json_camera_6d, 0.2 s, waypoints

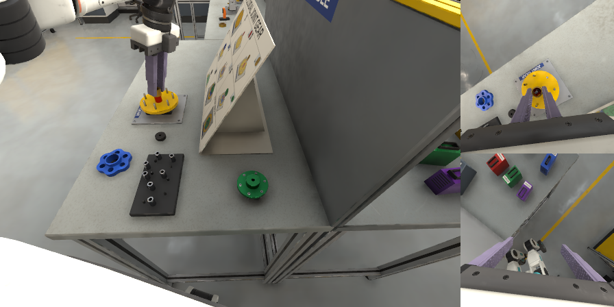R 391 54 160, 0 65 76, 57 63 -53, 128. L -218 -191 575, -27 67 69, 35 -60 72, 27. Base. Head 15 49. Camera 386, 0 -65 -76
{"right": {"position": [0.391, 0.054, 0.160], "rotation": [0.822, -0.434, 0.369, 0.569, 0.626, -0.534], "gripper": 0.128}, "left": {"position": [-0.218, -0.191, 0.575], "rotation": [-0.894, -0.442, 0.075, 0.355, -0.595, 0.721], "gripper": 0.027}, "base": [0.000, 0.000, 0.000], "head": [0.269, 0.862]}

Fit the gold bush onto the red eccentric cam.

{"right": {"position": [0.391, 0.054, 0.160], "rotation": [0.822, -0.433, 0.369, 0.569, 0.626, -0.534], "gripper": 0.128}, "left": {"position": [-0.219, -0.188, 0.575], "rotation": [-0.894, -0.446, 0.051, 0.355, -0.632, 0.689], "gripper": 0.000}, "base": [0.000, 0.000, 0.000], "head": [0.269, 0.862]}
